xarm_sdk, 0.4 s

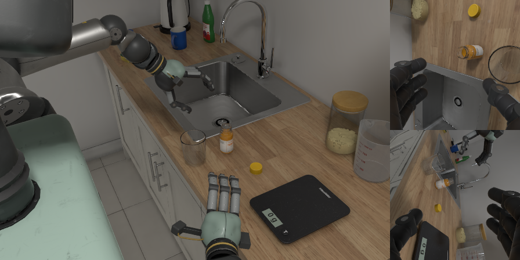R 382 214 181, 42 90 -14, 29 1 96, 87, tips 0 -54 145, 23 51 147, 0 51 147, -23 51 147. L 512 568 220, 64 -18 -75, -76 0 -65, 74, tips 0 47 145, 23 -45 147, 0 -45 147, -23 -45 147. Camera 123 -301 790, 32 74 -59, 90 -44 -7
right.set_servo_cartesian([382.0, 213.5, 181.3, 98.1, -15.1, 152.7])
right.set_gripper_position(585)
right.move_thumb(0.0, -53.5, 144.7)
right.move_index(23.0, 51.0, 146.6)
right.move_middle(0.0, 51.0, 146.6)
right.move_ring(-23.0, 51.0, 146.6)
left.set_servo_cartesian([511.5, 567.5, 220.0, -139.3, -7.9, -96.8])
left.set_gripper_position(501)
left.move_thumb(0.0, 46.8, 145.3)
left.move_index(23.0, -45.3, 146.6)
left.move_middle(0.0, -45.3, 146.6)
left.move_ring(-23.0, -45.3, 146.6)

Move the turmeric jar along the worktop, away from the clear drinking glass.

right.set_servo_cartesian([396.7, 239.9, 126.6, 105.2, -56.6, 137.1])
right.set_gripper_position(587)
right.move_thumb(0.0, -53.6, 144.6)
right.move_index(23.0, 51.2, 146.6)
right.move_middle(0.0, 51.2, 146.6)
right.move_ring(-23.0, 51.2, 146.6)
left.set_servo_cartesian([528.2, 566.7, 179.5, -155.5, -31.5, -63.1])
left.set_gripper_position(500)
left.move_thumb(0.0, 46.2, 145.1)
left.move_index(23.0, -45.2, 146.7)
left.move_middle(0.0, -45.2, 146.7)
left.move_ring(-23.0, -45.2, 146.7)
